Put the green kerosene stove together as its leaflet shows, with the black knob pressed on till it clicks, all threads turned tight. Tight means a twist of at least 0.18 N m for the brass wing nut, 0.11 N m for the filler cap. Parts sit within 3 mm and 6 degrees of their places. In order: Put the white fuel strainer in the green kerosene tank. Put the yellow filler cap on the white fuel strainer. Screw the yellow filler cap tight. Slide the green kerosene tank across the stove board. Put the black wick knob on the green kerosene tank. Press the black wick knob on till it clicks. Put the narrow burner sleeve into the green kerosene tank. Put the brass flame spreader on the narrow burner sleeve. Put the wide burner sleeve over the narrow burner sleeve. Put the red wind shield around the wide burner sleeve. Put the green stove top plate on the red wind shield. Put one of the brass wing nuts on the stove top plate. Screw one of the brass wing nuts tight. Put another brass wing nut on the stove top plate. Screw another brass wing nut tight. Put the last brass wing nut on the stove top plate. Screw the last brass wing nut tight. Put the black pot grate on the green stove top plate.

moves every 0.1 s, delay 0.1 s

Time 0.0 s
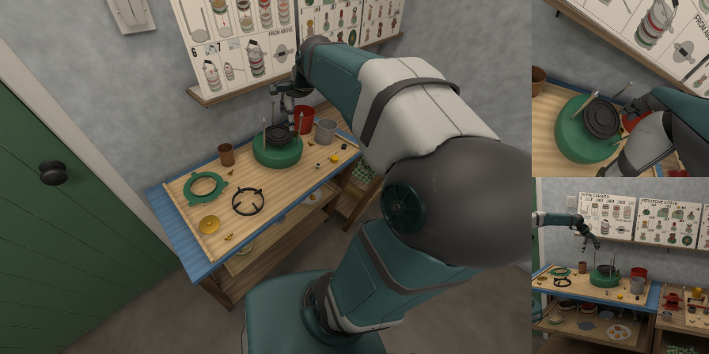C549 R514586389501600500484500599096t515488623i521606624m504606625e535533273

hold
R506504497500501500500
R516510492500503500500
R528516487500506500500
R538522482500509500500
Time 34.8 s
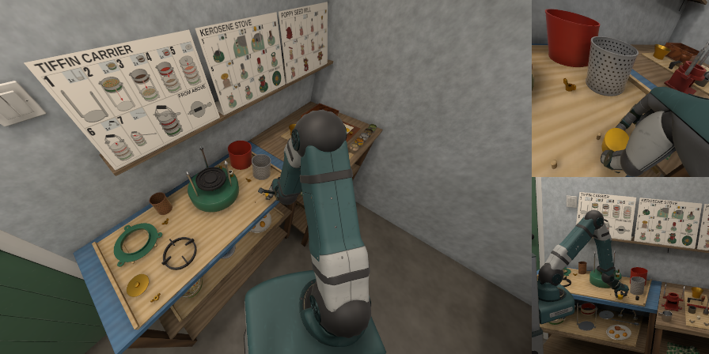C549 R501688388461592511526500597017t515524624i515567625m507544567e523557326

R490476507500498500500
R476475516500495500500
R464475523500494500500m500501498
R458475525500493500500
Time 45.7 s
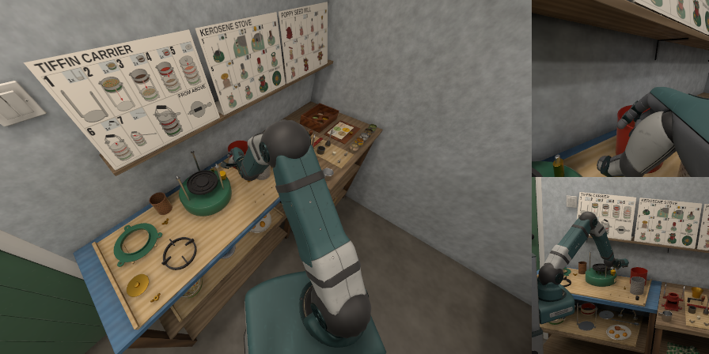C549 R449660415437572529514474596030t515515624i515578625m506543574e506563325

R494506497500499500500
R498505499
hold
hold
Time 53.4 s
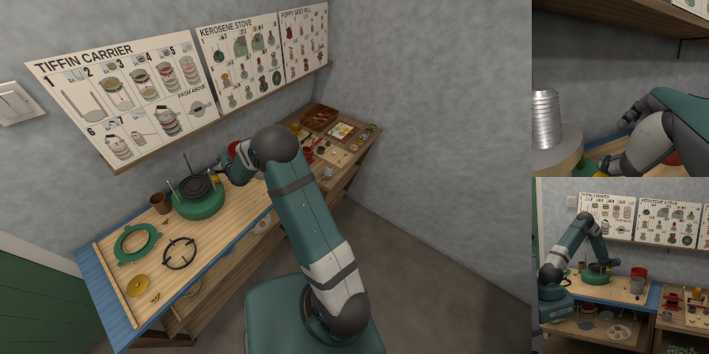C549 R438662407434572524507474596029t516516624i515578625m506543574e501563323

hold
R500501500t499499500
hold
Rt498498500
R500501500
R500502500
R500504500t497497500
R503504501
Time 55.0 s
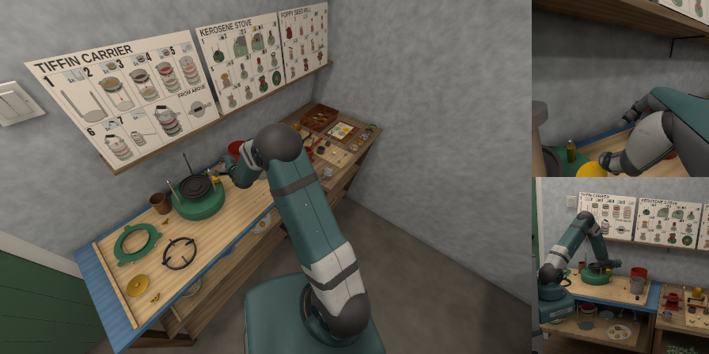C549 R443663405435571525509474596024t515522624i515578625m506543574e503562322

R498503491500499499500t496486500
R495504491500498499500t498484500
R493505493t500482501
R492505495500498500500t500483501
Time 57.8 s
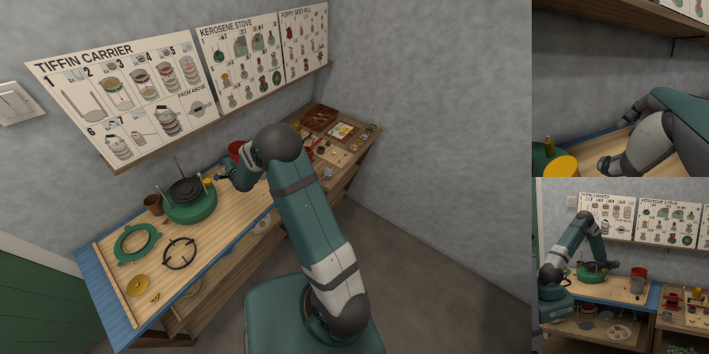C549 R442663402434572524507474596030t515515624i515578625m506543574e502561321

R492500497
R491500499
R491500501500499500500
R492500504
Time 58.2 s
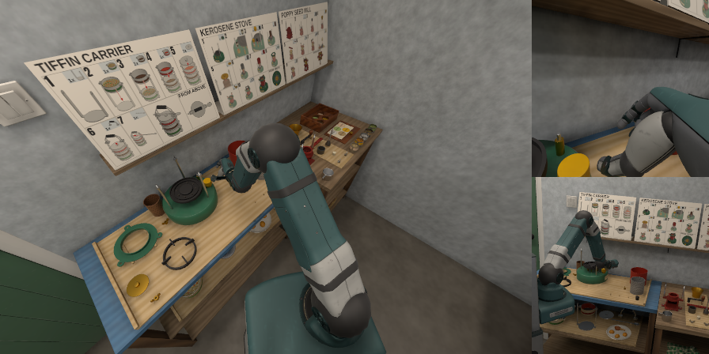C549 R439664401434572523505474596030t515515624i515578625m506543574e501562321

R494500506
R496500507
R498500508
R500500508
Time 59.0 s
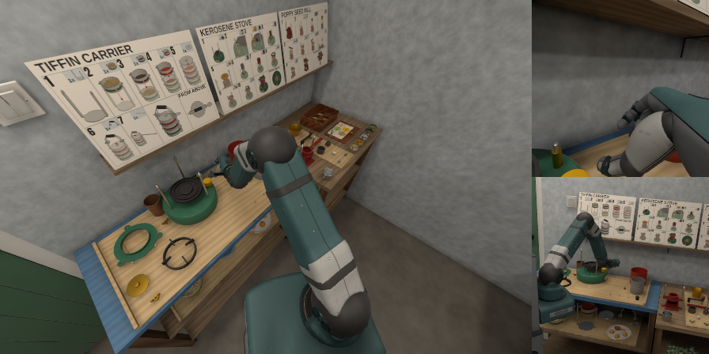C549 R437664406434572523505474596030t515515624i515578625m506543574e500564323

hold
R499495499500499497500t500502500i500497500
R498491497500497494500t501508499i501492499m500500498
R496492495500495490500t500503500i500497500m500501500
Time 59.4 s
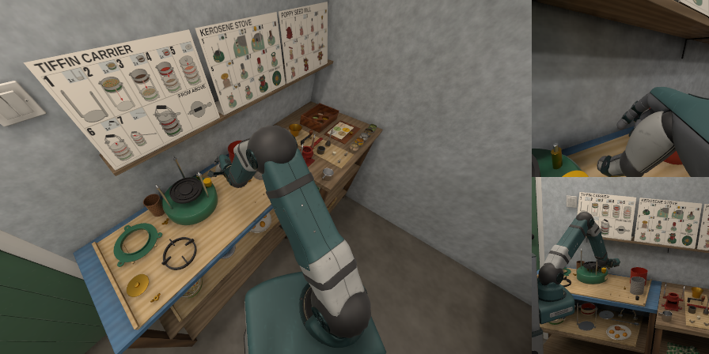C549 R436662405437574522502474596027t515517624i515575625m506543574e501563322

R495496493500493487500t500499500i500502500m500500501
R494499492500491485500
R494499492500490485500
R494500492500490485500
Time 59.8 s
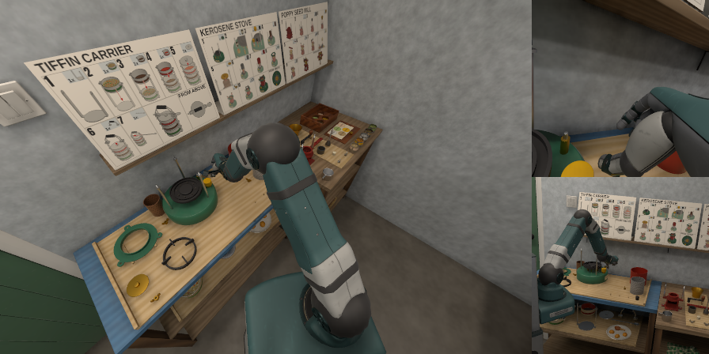C549 R435662402451586515485475596028t515517624i515577625m506543575e501560319

R494500492500490485500
R494500492500489485500
R495499492500489486500
R494499492500489486500
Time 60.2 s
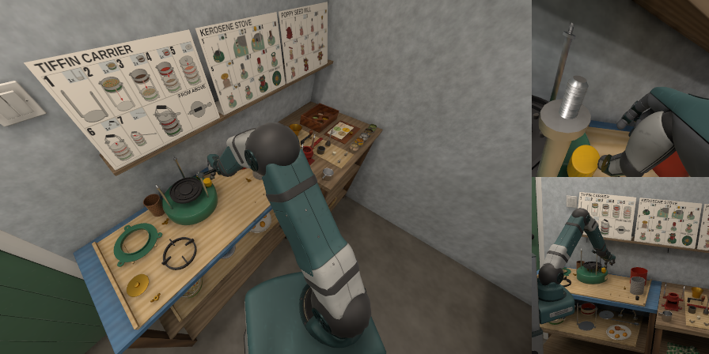C549 R433662399469594510466479592028t515517624i515577625m506543575e500559317

R494500492499489486500
R494501492500488487500
R494501492500488487500
R494501492499487487500
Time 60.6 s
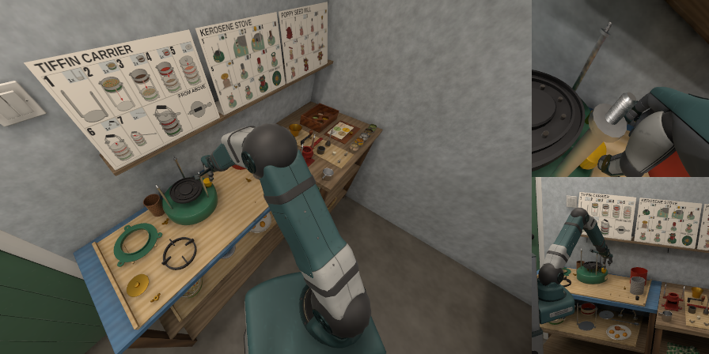C549 R431663395486599506447488584028t515517624i515577625m506543575e499559316

R493500492499487487500
R494500492499488489500
R496500493500490491500
R498500496500494495500
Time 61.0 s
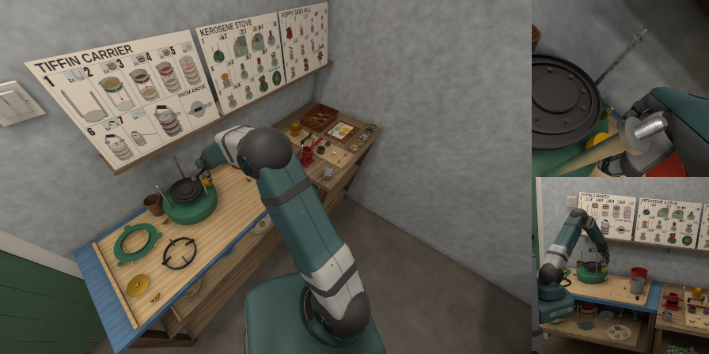C549 R430663392502600504432499574028t515517624i515577625m506543575e497560316

hold
R499500500
hold
R500501500
R500505499
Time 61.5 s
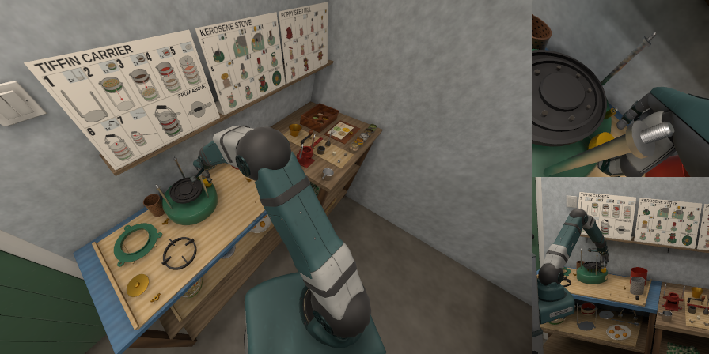C549 R430663392504600504431500572028t515517624i515577625m506543575e497560316

R499511499
R499513499
R500512500
R500507500
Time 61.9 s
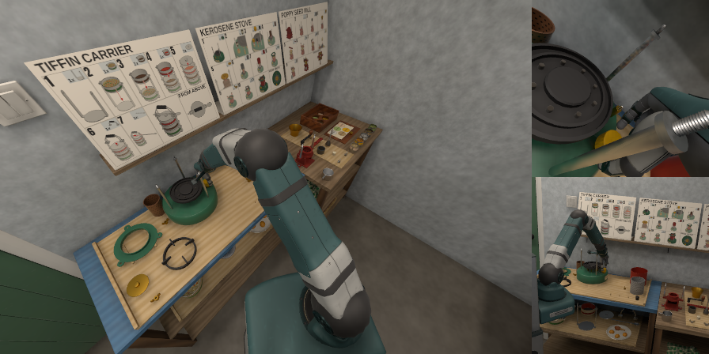C549 R429668391503600504431500572028t515517624i515577625m506543575e495562317

hold
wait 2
Rt500505500i500496500
hold
Rt500505500
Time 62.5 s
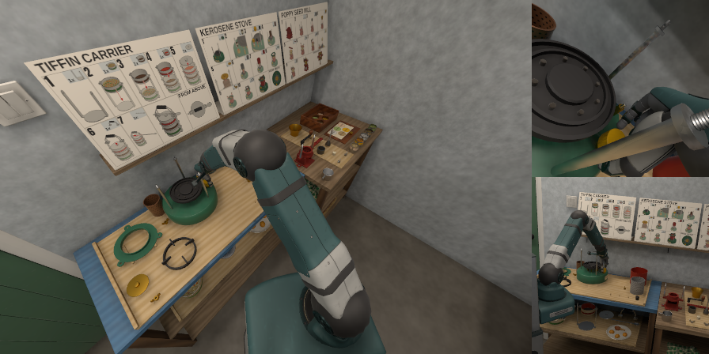C549 R429668391503600504431500572026t515519624i515575625m506543575e495562317

Rt500499500i500496500
Rt500499500
Ri500496501
Ri499497500
Ri499496500
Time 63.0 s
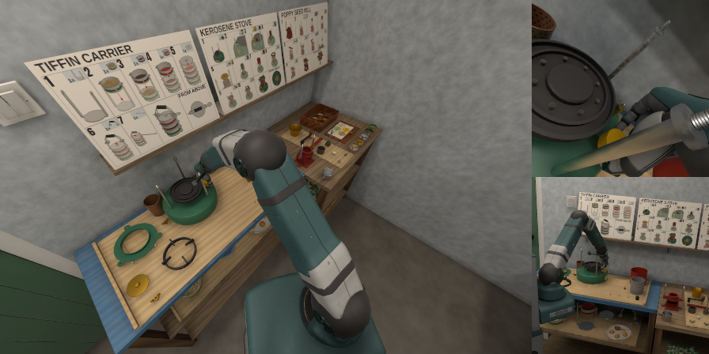C549 R429668391503600504431500572023t515519624i515570626m506543575e495562317

Ri500494500
hold
Ri500495500
Rt501505500i501496499m500500499
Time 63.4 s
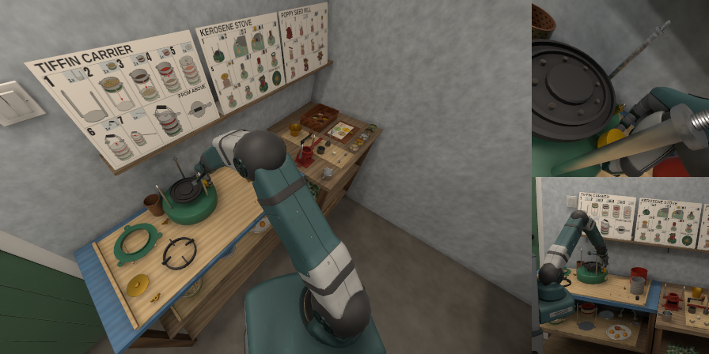C549 R429668391503600504431499572021t515519625i515566626m506543574e495562317

Rt501512498i502490497m500500497
Rt502518496i503484494
Rt501518496i502483494m500500497
Rt501518496i502482494m500500497
Rm500500497
Rt502518496i503483495m500500497
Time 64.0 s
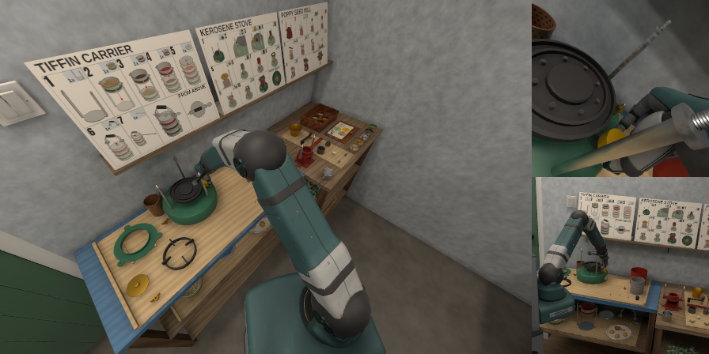C549 R429668391503600504431500572018t515521624i515565625m506544570e495562317

Rm500500497
R501499500498505502500
R502499501494513507500m500500497
R503499501492520512500
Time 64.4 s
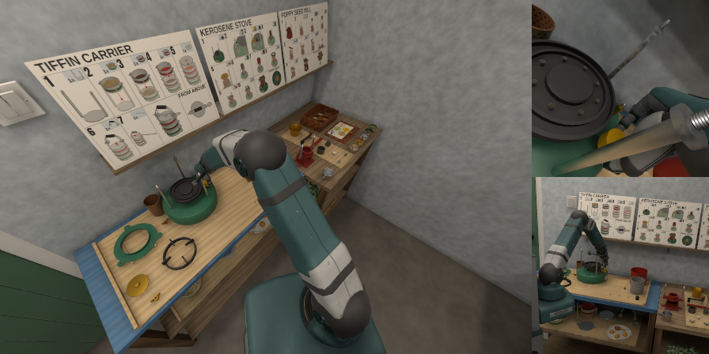C549 R429668391501600501435500576018t514521624i516565625m506544567e495562317

R504499501491524515500m500500497
R504500500491524517500
R505500500493524518500
R505500500494523519500t505517496m500501499
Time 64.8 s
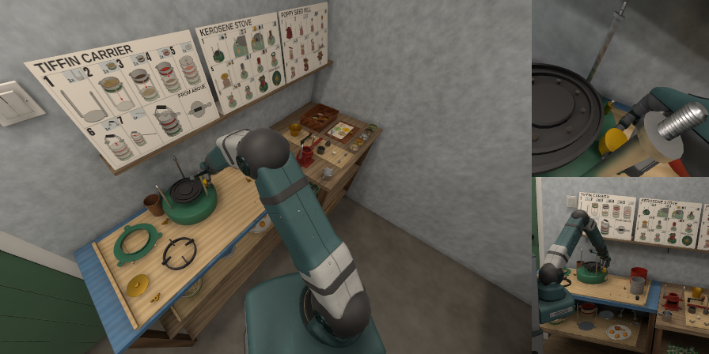C549 R430668391478597492464499593018t513522624i516565626m506544564e497561317

R504501499496522520500
R504501499497520521500
R503501499498517519500
R502500499498511514500
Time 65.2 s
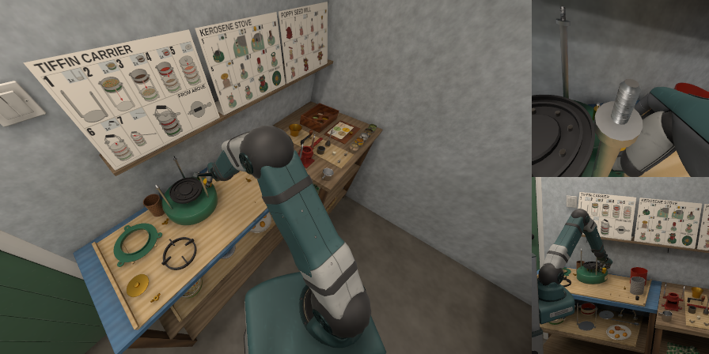C549 R430669391449586497494499600018t514522624i516565626m506545563e498560317

R501500499499505507500
hold
hold
Rt503512498i501487496
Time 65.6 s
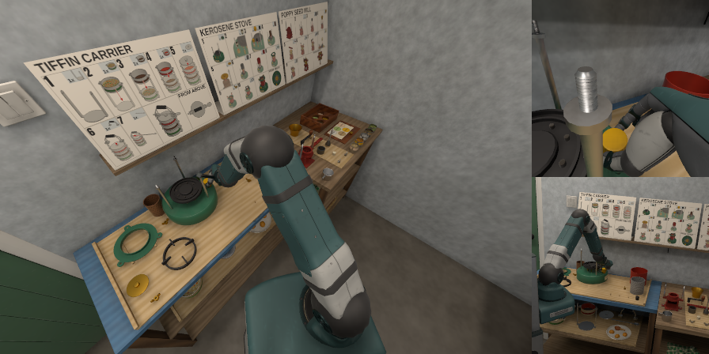C549 R431669391441581500501500600018t514522624i516566626m506545563e498560317

Rt501504499i500495499
Rt500499500i500501500
R500499500500500500500t500497500i501503500
Rt500495500i501505500
Rt501491500i500511499m500499505
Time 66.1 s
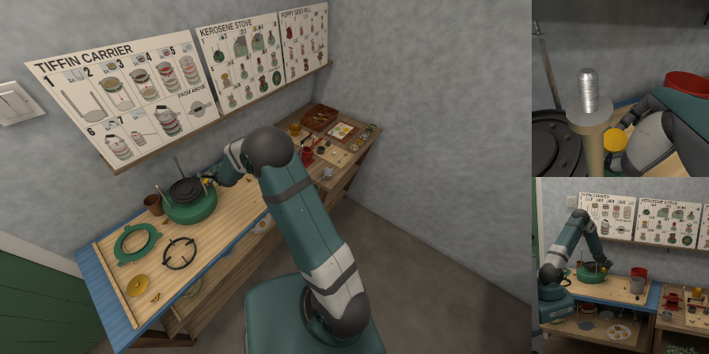C549 R430668391441581500501500600023t514519624i516569626m506545563e498560317

Rt501495500i499509499m500498507
Rt501499500i499505500m500499509
Rt501502500m500500506
Rm500501504
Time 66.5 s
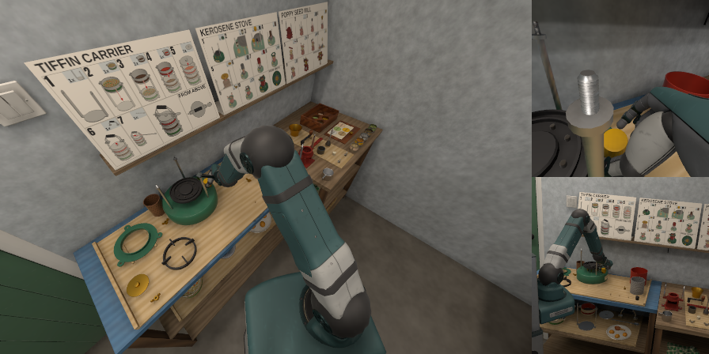C549 R430668391441581500501500600031t515515624i515578625m506543571e498560317

hold
hold
R499499500501494493500m500500501
R497498500503487485500
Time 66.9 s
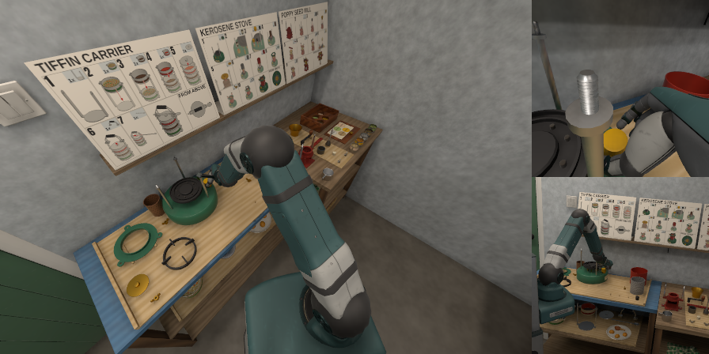C549 R430668391444583499498500600030t515516624i515577626m506544574e498560317

R496497501504482480500
R496497501504479478500
R497498500505477478500
R497499499506476480500
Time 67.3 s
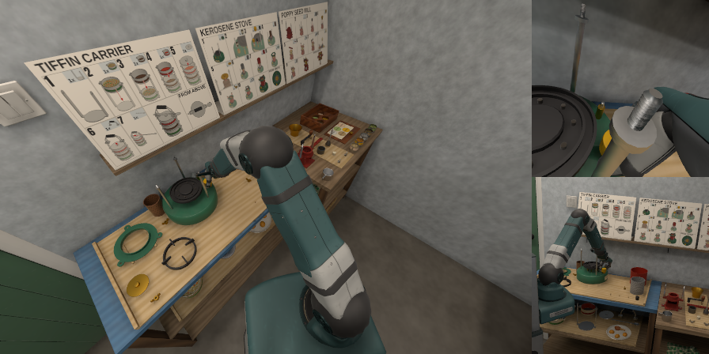C549 R430668391473596493468498595030t515516624i515577626m506544574e497560317

R496499499508475481500
R496499499509475483500
R497499499508478486500
R498499499507483490500
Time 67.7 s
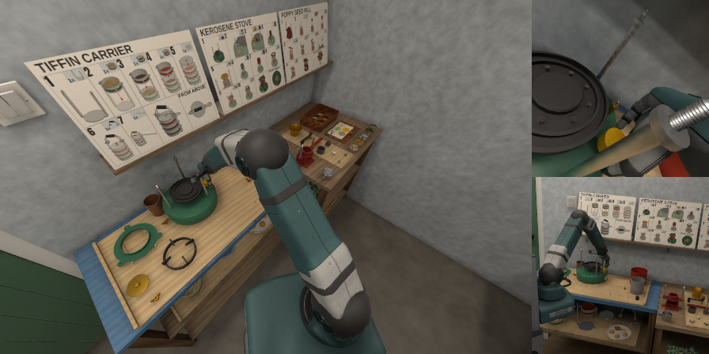C549 R430668391499600500437499578030t515516624i515577626m506544574e496562317

R499500499504490494500
hold
hold
Rt500505500i500495500
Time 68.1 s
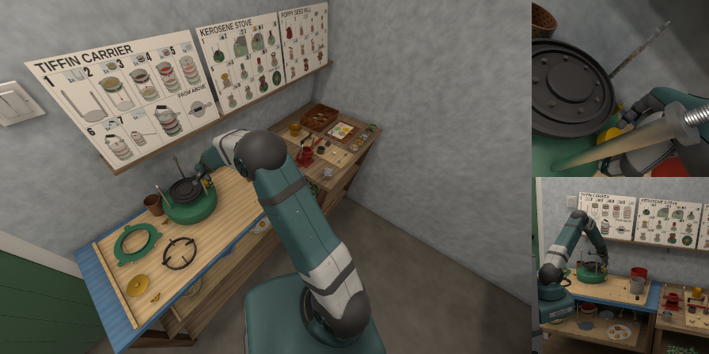C549 R430668391504600504431500572030t515516624i515577626m506544574e495562317

hold
Ri500494500
Rt500504500i500494500
Ri500494500
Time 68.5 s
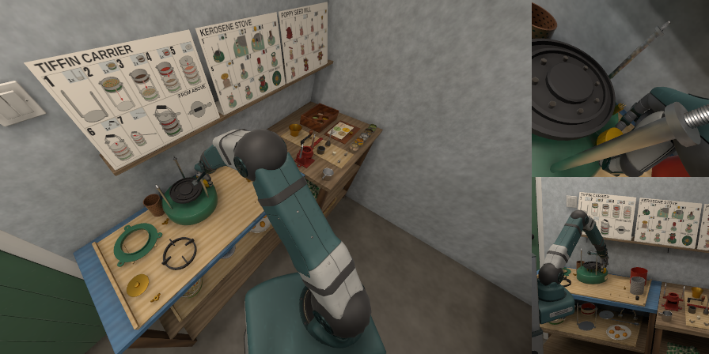C549 R430668391504600504431500572022t515520624i515571626m506544574e495562317

Rt500499500i500494500
Ri500494500
Rt500504500i500495499
Rt500511498i501489497m500500497
Rt501518496i502484494
Ri503483494m500500497
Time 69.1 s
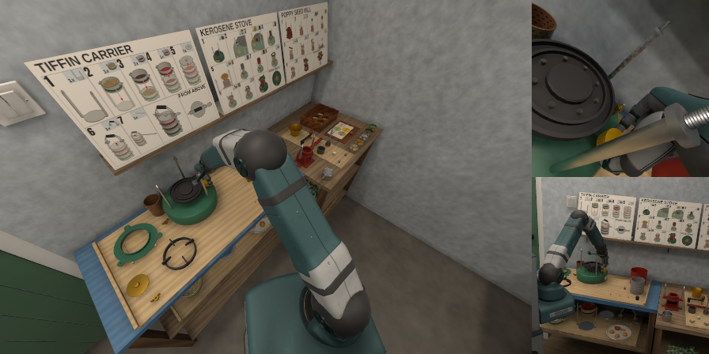C549 R430668391504600504431500572019t515521624i515566626m506544573e495562317

Rt501518496i503482494m500500497
Rm500500497
Rm500500497
Rm500500497
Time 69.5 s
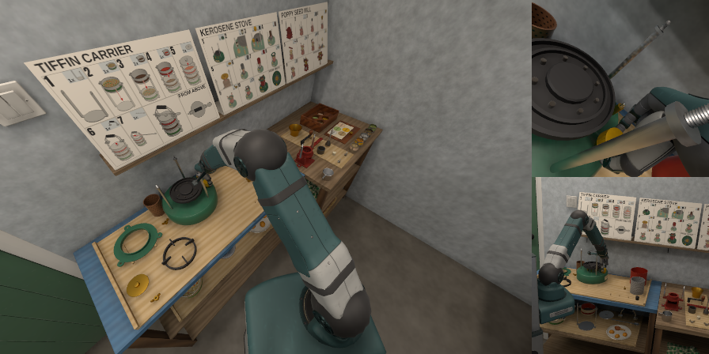C549 R430668391504600504431500572018t515522624i515566625m507544569e495562317

R500500499499502501500t501511498i502489497m500500497
R501500500496510506500t500508499i501492498m500500497
R502500500493518511500m500500497
R503500500491523515500i501491498
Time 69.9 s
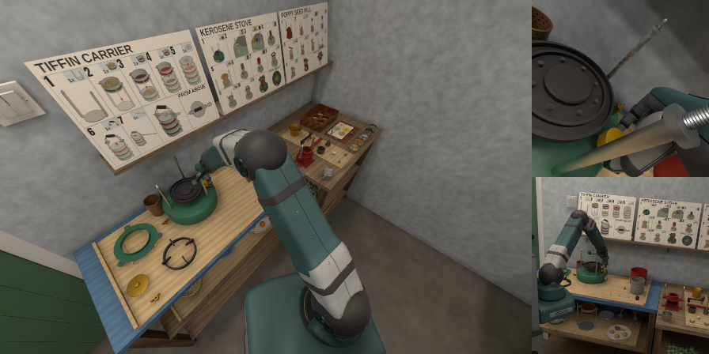C549 R430668391499600500438499578018t514522624i515566625m507544565e496562317

R504501501491525517500t502509499i501490498m500501498
R505501500492526519500t504510498i502488497
R505501500493525520500t504512498i502486497
R505502499495523522500t504514497i503484495
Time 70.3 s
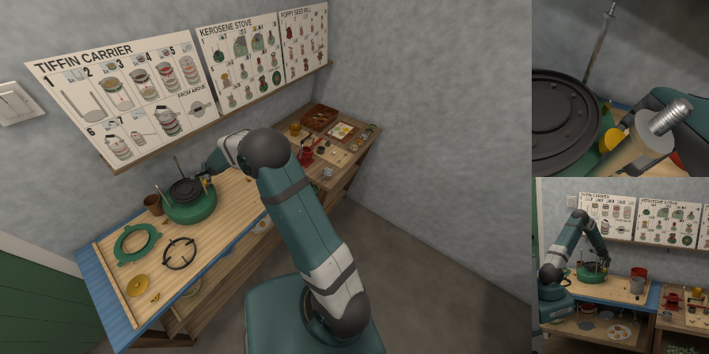C549 R430668391472596492470499595018t514523624i515567626m507545563e498560317

R504502499497521523500t503515497i502483495
R504502498498518522500t504517496i503481494
R503502498498515519500
R502502499498509512500i503482495
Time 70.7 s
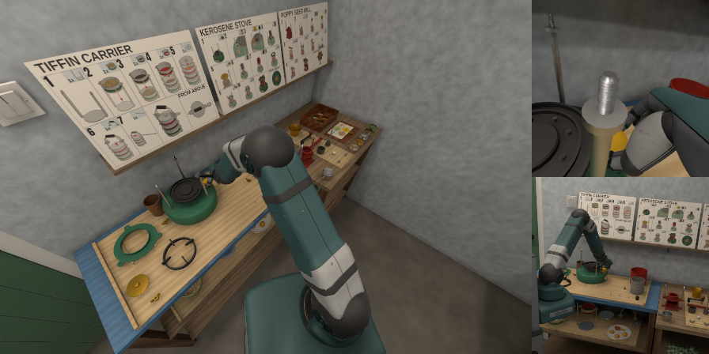C549 R431668391442582501499499600018t514523624i515566625m507545563e498560317

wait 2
Rt503512497i502486496
Rt501504499i501495499
Rt500499500i500501500
Rt500497500i500503500
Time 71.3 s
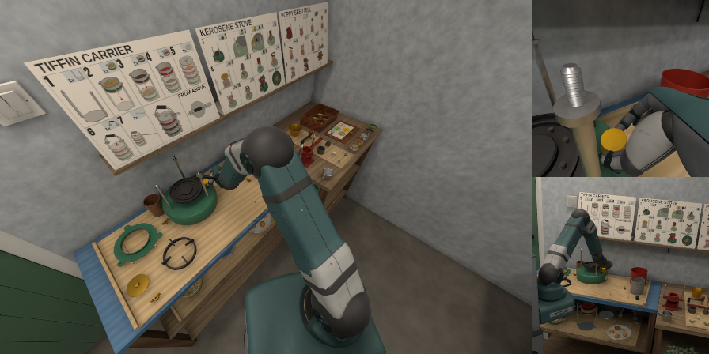C549 R431668391437578503505500600020t514521624i515568626m507545563e498560317

Rt500495500i500505500
Rt500491500i500511499m500499505
Rt501495500i500509499m500498507
Rt501499500i500505500m500498508
Rm500500506
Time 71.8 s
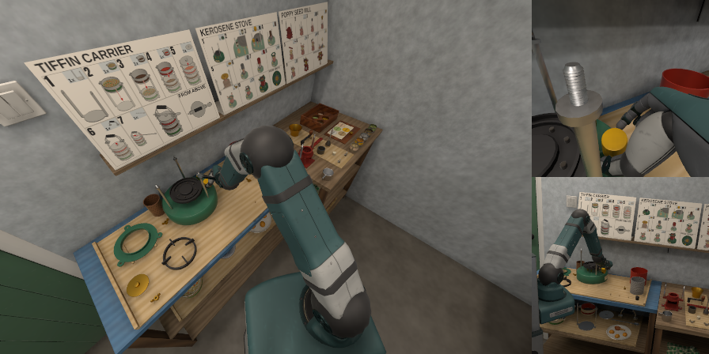C549 R431669391437578503505500600031t515515624i515578625m507543568e498560317

Rm500501504
Ri500499500
hold
Rm500500501
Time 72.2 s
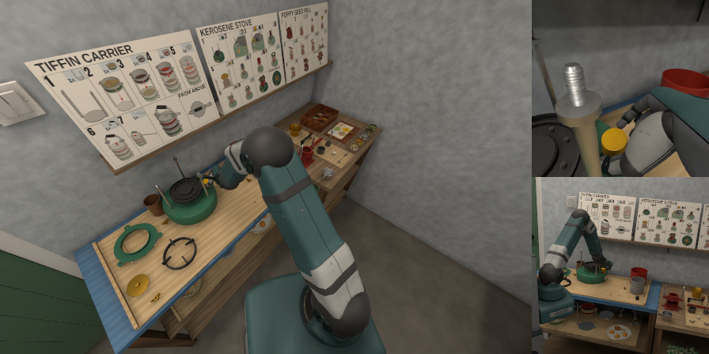C549 R431669391437578503505500600029t515516624i515577625m507544573e498560317

R500499500501499499500
R499499500502494492500
R497499501502487484500
R496498501503482478500
R496497501504479476500
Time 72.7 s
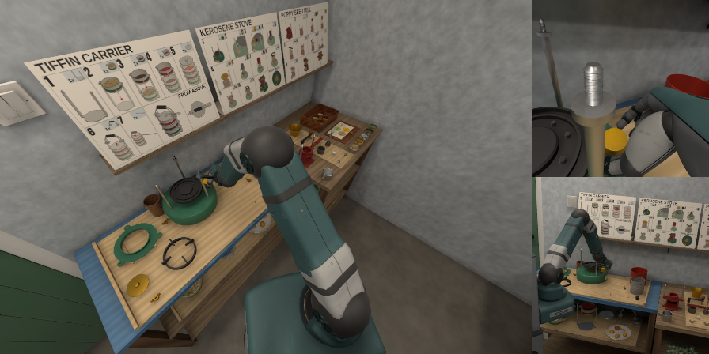C549 R430669391450586498492498600029t515516624i515577625m507544574e498560317

R496498501505477477500
R496499500506475478500
R496499499508474480500
R496498499509474482500
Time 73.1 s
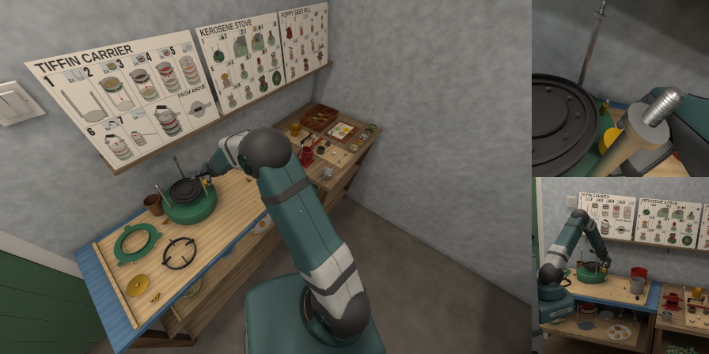C549 R430668391482598494457498590029t515516624i515577625m507544574e497561317

R497499499509477485500
R498500499507481488500
R499500499504489493500
hold
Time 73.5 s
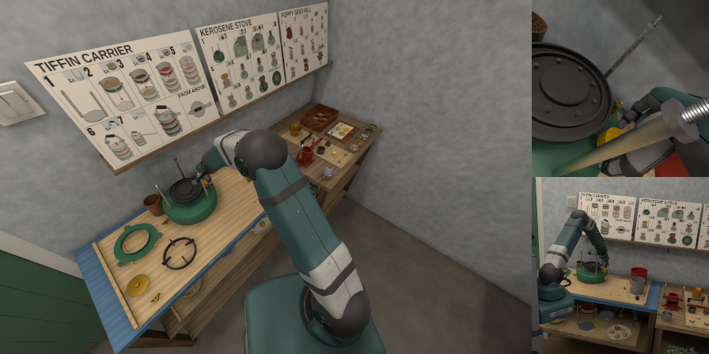C549 R430668391503600503432500573029t515516624i515577625m507544574e495562317

hold
hold
Rt500505500i500495500
hold
Ri500495500
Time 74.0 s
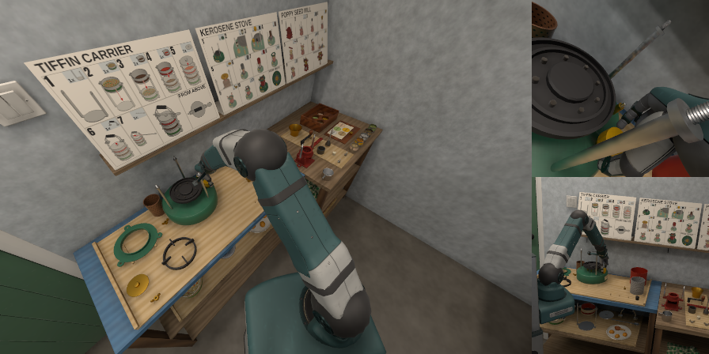C549 R430668391504600504431500572026t515518624i515575625m507544574e495562317

Rt500503500i500495500
Rt500503500i500495500
Rt500503500i500495500
Rt500499500i500495500
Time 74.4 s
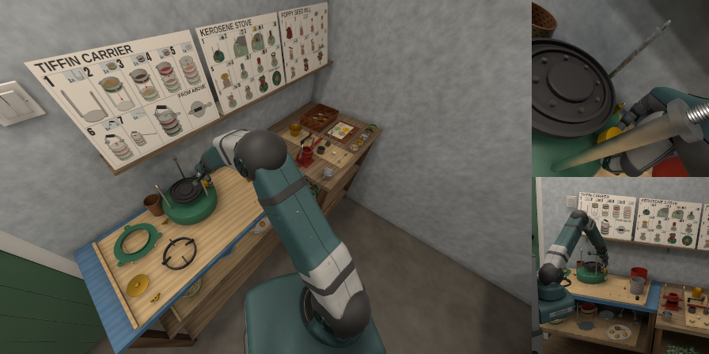C549 R430668391504600504431500572020t515521624i515569626m507544574e495562317

Rt500501500i500498500
Rt501507499i501493498m500500499
R500500500t501515497i502487496m500500497
Rt501518496i502484495
Rm500500497
Rt501517496i502484495m500500497
Rm500500497
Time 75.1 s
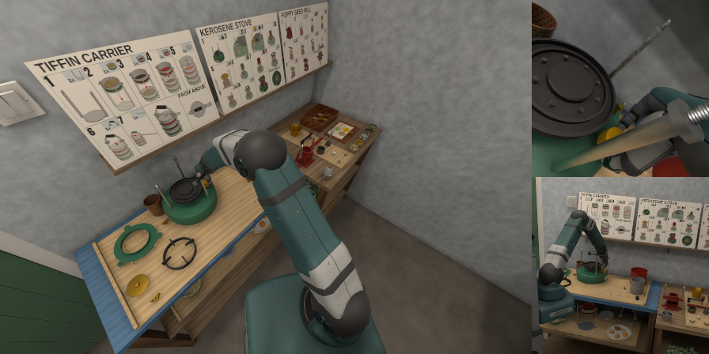C549 R430668391504600504431500572017t515523624i515566625m507544571e495562317

Rm500500497
hold
Rm500500497
R501500500498505503500
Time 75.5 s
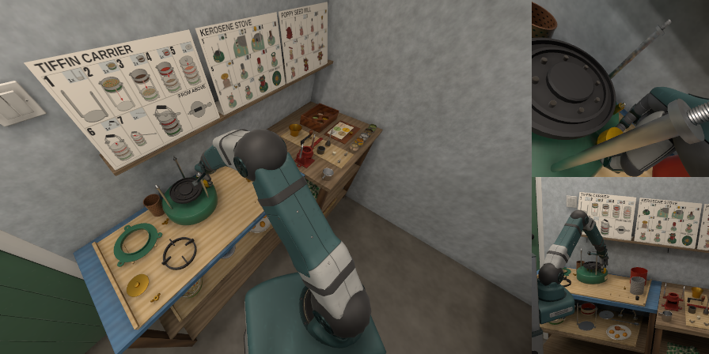C549 R430668391504600504431500572017t515523624i515566625m507544567e495562317

R501499501494515509500m500500497
R502499501491522513500
R503500501491525516500
R504500501492525518500t504517496m500501498
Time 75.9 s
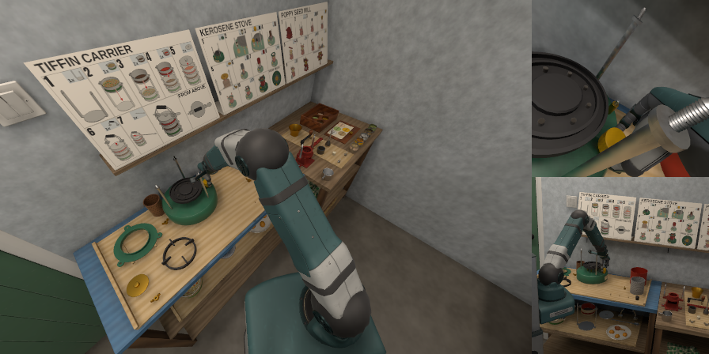C549 R430668391487599494453499588017t513523624i515566625m507544564e496561317

R505500501493525520500
R504501500494524521500
R504501499496523523500
R504501499497520523500
